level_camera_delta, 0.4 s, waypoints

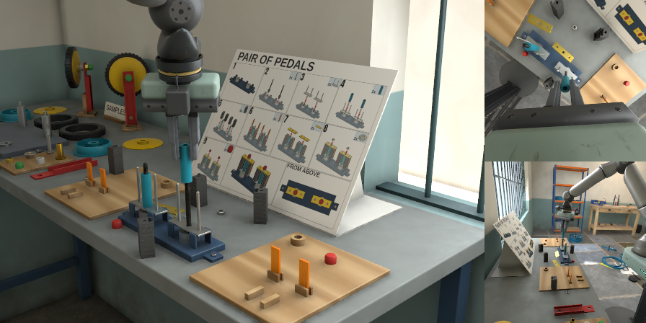R -93 272 914, 0 99 14, 100 0 -6, 17. Camera 1196, 0 30 95, 100 1 0

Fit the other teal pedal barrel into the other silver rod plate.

R500518500500500500483
